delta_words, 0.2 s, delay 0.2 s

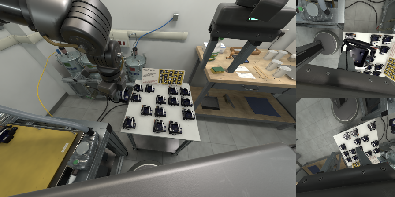R 190 155 239, 0 100 0, -96 0 27, 62. L -138 345 281, -8 100 3, 29 0 96, 2. Base. Head -10 51. Camera 1463, 0 78 63, 100 0 0

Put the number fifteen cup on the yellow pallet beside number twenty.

R left 2 tipaway 0 L left 1 tipaway 0 close 2 B500500623 E500500
